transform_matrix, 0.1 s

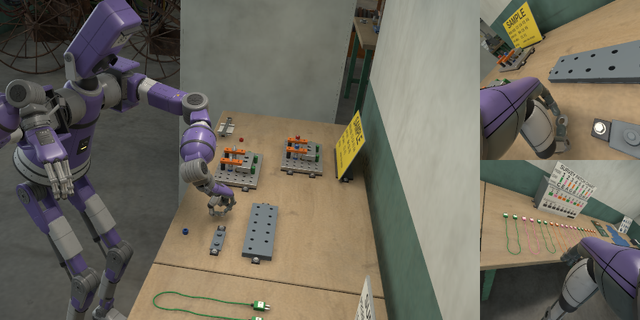R 375 -406 319, 0 0 -100, 92 -38 0, 96, tips 15 -12 123, 21 106 124, 4 106 125, -13 107 122. L 582 69 19, 0 0 -100, -42 -91 0, 9, tips 18 -29 107, 18 -62 109, 6 -44 64, -10 -42 58. Base. Camera 1193 -1091 954, -38 79 -48, 88 47 7
right matrix: 0.382 0.924 0.002 0.375 0.924 -0.382 0.004 -0.406 0.004 0.001 -1.000 0.319; gripper: 0.096; thumb: 0.015 -0.012 0.123; index: 0.021 0.106 0.124; middle: 0.004 0.106 0.125; ring: -0.013 0.107 0.122
left matrix: 0.906 -0.424 0.000 0.582 -0.424 -0.906 0.002 0.069 -0.001 -0.001 -1.000 0.019; gripper: 0.009; thumb: 0.018 -0.029 0.107; index: 0.018 -0.062 0.109; middle: 0.006 -0.044 0.064; ring: -0.010 -0.042 0.058
base: 0.000 0.000 0.000

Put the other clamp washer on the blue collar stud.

right matrix: 0.382 0.924 0.002 0.375 0.924 -0.382 0.004 -0.406 0.004 0.001 -1.000 0.318
left matrix: 0.906 -0.424 0.000 0.582 -0.424 -0.906 0.002 0.069 -0.001 -0.002 -1.000 0.019; gripper: 0.000; thumb: 0.018 -0.031 0.105; index: 0.019 -0.058 0.106; middle: 0.006 -0.044 0.066; ring: -0.010 -0.041 0.058
